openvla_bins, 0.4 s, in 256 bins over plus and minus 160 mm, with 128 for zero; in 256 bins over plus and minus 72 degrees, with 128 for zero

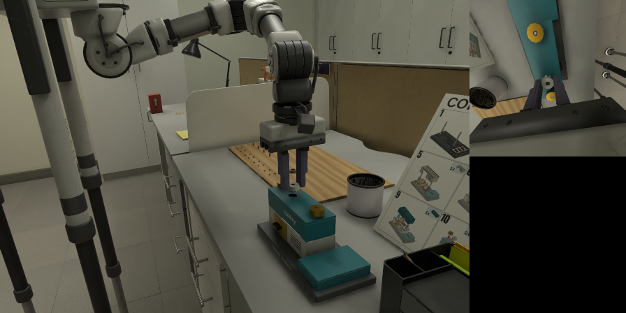R 112 48 628, 7 94 32, -94 17 -28, 23. Base. Camera 382, -7 -94 -32

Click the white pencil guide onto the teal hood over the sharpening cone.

128 130 129 128 128 128 40 128 128 128
